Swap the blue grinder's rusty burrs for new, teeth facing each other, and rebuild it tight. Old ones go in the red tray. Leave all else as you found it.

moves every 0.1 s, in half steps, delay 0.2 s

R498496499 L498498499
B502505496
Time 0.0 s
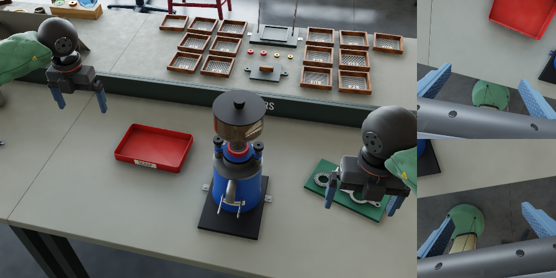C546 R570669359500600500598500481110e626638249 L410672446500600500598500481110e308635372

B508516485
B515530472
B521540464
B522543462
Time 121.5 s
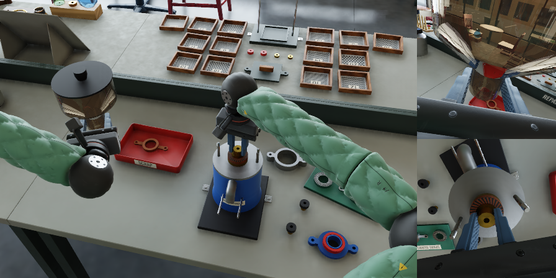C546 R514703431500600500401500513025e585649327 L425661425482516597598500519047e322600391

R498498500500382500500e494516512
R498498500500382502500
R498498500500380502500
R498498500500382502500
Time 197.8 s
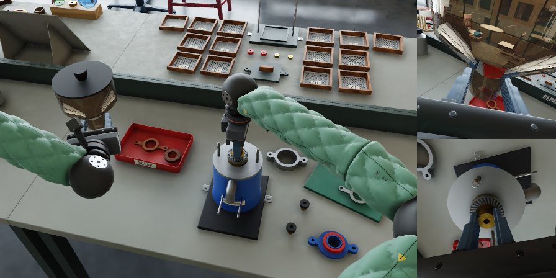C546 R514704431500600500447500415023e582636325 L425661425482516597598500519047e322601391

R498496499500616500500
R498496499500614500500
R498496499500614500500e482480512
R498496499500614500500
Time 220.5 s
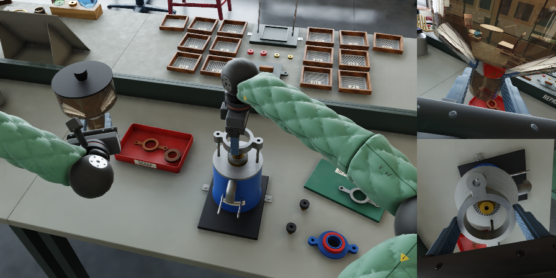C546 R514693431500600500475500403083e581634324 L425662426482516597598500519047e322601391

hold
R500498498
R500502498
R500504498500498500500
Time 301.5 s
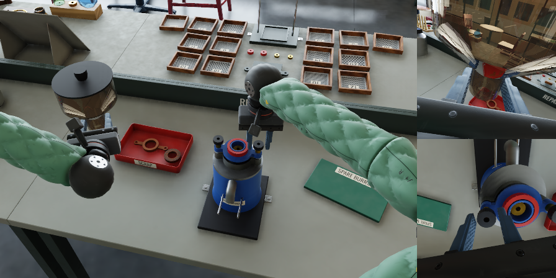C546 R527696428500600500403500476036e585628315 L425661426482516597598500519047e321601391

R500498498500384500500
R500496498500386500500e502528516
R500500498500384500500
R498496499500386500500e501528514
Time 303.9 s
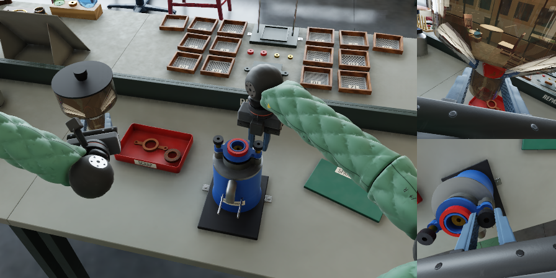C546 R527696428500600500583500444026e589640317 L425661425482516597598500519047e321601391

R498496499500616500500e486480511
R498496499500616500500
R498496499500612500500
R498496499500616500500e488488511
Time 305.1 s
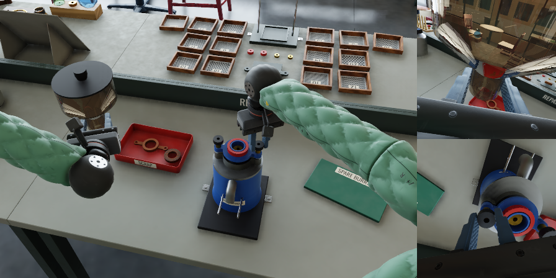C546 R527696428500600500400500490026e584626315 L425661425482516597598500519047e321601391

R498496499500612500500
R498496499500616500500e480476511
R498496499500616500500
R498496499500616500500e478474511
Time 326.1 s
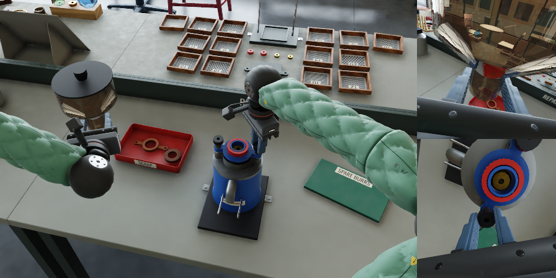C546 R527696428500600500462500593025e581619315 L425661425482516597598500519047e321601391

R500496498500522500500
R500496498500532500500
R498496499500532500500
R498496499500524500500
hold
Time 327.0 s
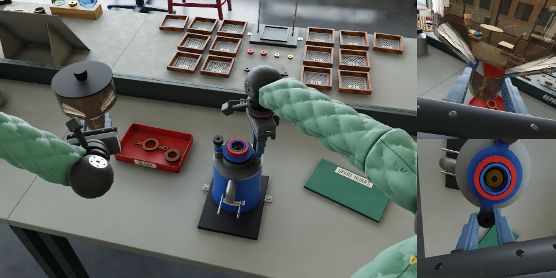C546 R527696428500600500481500598025e581618315 L425661426482516597598500519047e321601391

hold
R498494499 L501496498
R498474499 L520500499500504500500
R499452496 L544506502500506500500
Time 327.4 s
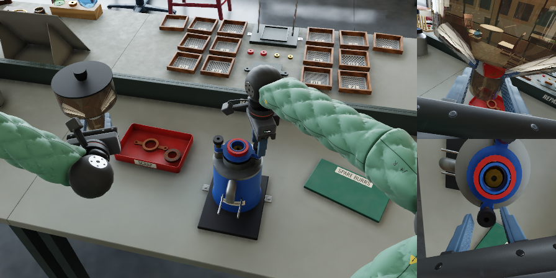C546 R527696428500600500483500599044e580618314 L425661426482516597598500519047e322601391

R511436493 L571512506500510500500
R528436487 L588514506502512500500
R555450479e513496476 L596516506502514500500
R578464472500500500540e522502464 L600516507500514500500
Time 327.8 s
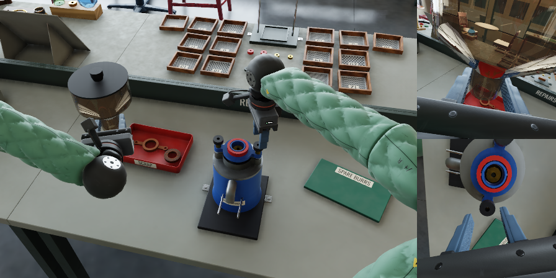C546 R530686427500600500483500599044e581615311 L438664427488516598599500513047e333601395

R594474464500500500540 L598516506500516500500
R598474461500500498540 L598516506500516500500
R596474463500500498523 L594516507502514500500
R594474464 L594516509501514498500
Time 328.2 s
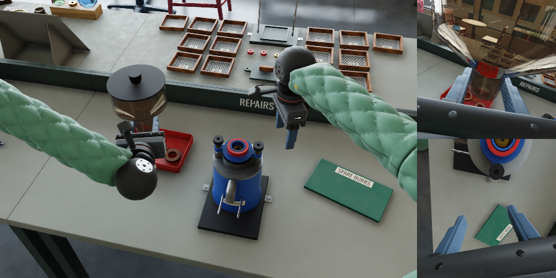C546 R548680420500600500483500599084e588616300 L459668429498516599600500502047e350603399

R598474463e526518461 L596516508500516498500
R596474463e522516464 L594514507500516500500
R594472464e519514467 L596516506500514500500
R588476465e516516472 L596516506501514498500
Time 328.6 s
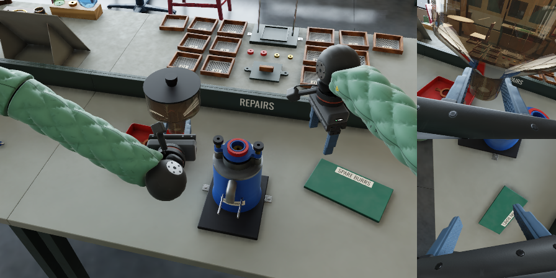C546 R571674412500600500483500599090e594619289 L482673431509516598600500491047e365606402

R570480473e512516483 L594516509501514498500
R549484480e507512494 L594516509500516500500
R522490491 L590516508500516500500
R505494495 L583518505500514498500
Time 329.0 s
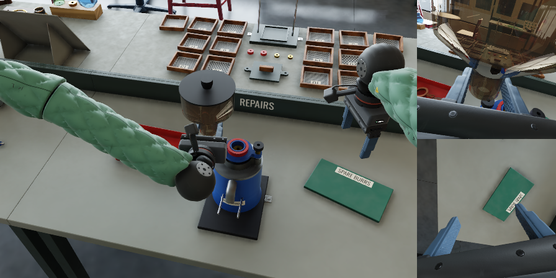C546 R584672408500600500483500599090e597621281 L500677433517516597598500483047e380610403

L561528504501510498500
L535536502502506500500
R496496499 L515540501
L502536500
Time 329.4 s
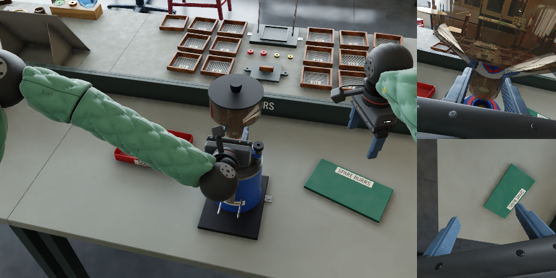C546 R585672407500600499483501599090e597621281 L514683434524515596597500475047e390615404

L496520499
hold
hold
hold
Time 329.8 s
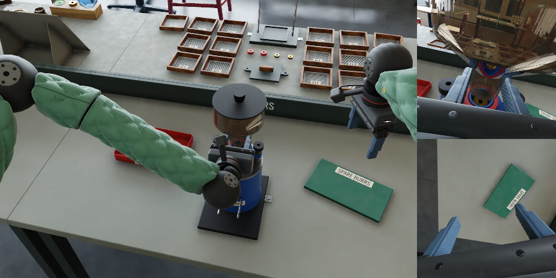C546 R585671407500600499483501599090e597621281 L514689434525515596597500475047e392618405

hold
L498496499
L498500499
L498506499
L498508499
L498508499
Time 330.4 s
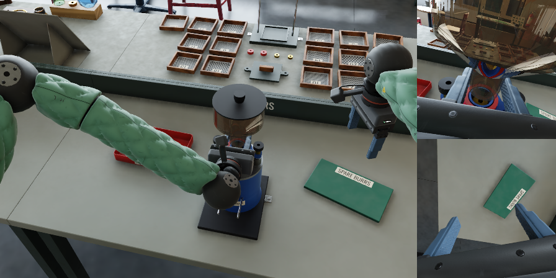C546 R585671407500600499483501599090e597621281 L514690434525516596597500475047e392619405

L498508499
L498508499
L498508499
L498508499
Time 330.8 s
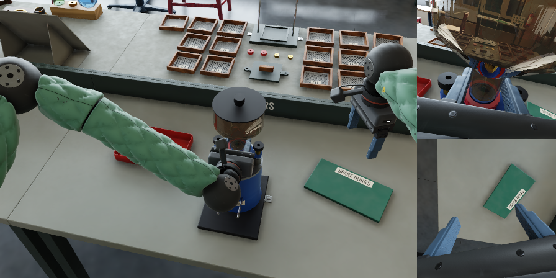C546 R585671407500600499483501599090e597621281 L514692434525515596597500475047e393620406

L498508499
L498506499
hold
hold
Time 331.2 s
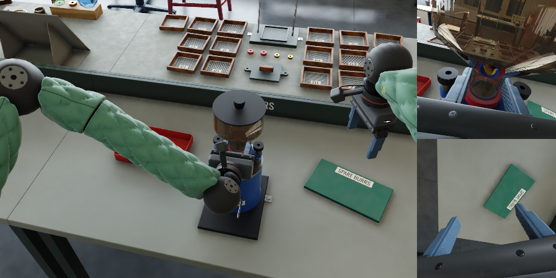C546 R585671407500600499483501599090e597621281 L514694434525515596597500475047e394622406

L498496499
hold
hold
hold
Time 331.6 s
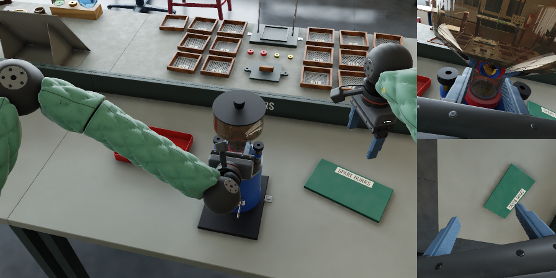C546 R585672407500600499483501599090e597621281 L514694434525515596597500475047e394622406

hold
hold
L497498497500500500510
L497498497500500500509
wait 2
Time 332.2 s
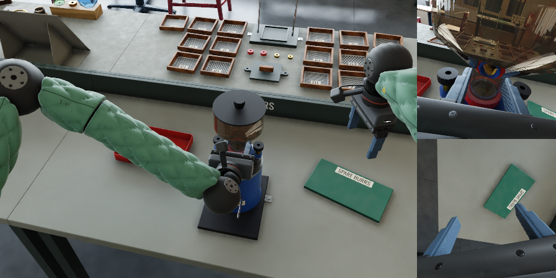C546 R585671407500600499483501599090e597621281 L514694434525515596597500475055e394622406

L494496493
L491492478
L487490460
L486488448
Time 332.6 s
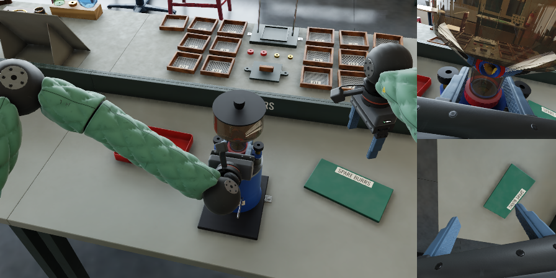C546 R585671407500600499483501599090e597621281 L514694433525515596597500475056e394621406

L485488444
L482488441
L481488437500500500534
L479484429e522474480
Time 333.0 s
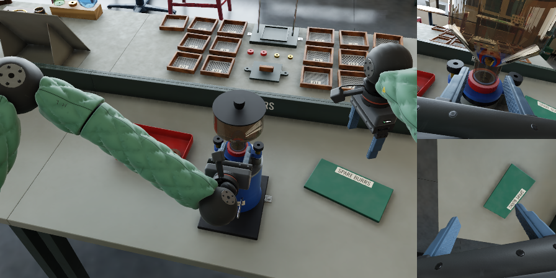C546 R585671407500600499483501599090e597621281 L511692423525515596597500475056e395618404

L479484429e532454468
L482486441e529464473
L489492460e518490490
L492496481e510506500
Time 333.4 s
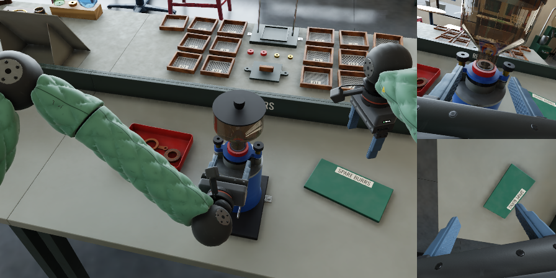C546 R585671407500600499483501599090e597621281 L508690409525515596597500475090e399610399

Le507510503
hold
hold
hold
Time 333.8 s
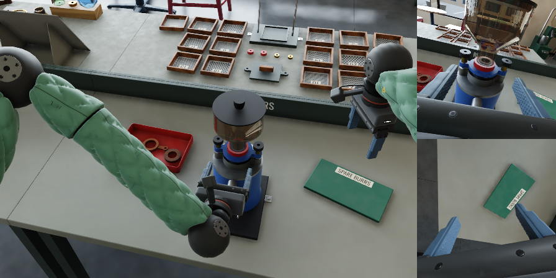C546 R585672408500600499483501599090e597621281 L507690406525516596597500475090e399610398

hold
L497496497
hold
hold
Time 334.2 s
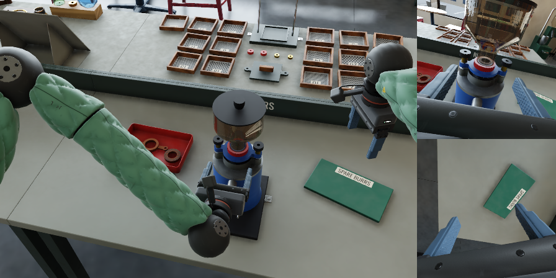C546 R585671407500600499483501599090e597621281 L507689405525515596597500475090e399610398

hold
hold
hold
hold
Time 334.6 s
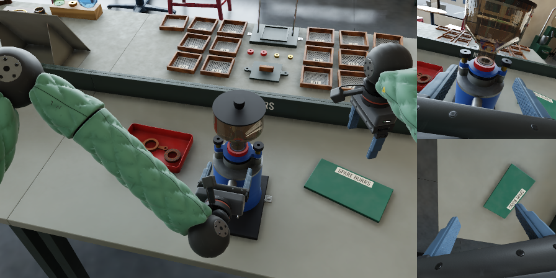C546 R585671407500600499483501599090e597621281 L507689405525516596597500475090e399610398

hold
hold
hold
hold
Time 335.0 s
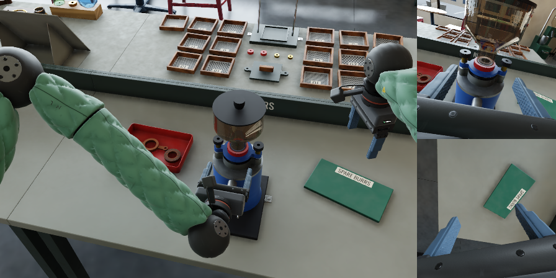C546 R585671407500600499483501599090e597621281 L507689405525515596597500475090e399610398

done
